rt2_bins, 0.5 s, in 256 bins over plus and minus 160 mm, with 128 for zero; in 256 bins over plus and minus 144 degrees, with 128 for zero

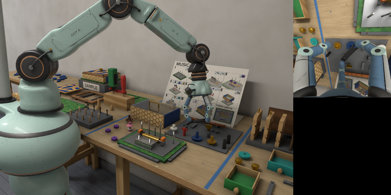R 366 -505 119, -13 -21 -97, 51 82 -25, 72, tips 0 -41 146, 40 22 147, -39 22 147. Base. Camera -435 -840 466, 76 58 -30, 61 -79 1

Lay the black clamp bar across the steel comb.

0 51 186 140 127 131 103 154 128 128 128 125 127 126 131 127 127 128 128 128
